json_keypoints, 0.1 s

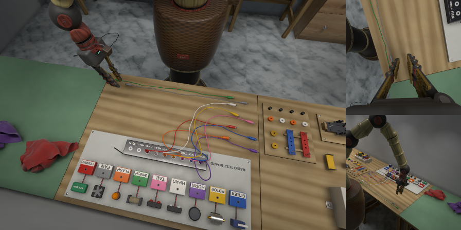R 441 -261 118, 5 22 -97, 98 -22 1, 24. Base. Camera 817 70 680, -41 -9 -91, -18 98 -1
{"arm": {"points": [434.4, -287.5, 234.6, 419.5, -256.1, 117.7, 462.3, -265.6, 117.9]}, "base": [0.0, 0.0, 0.000]}

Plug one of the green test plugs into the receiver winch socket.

{"arm": {"points": [397.5, -310.6, 215.8, 376.5, -299.7, 96.2, 420.1, -303.9, 96.2]}, "base": [0.1, -0.1, 0.000]}
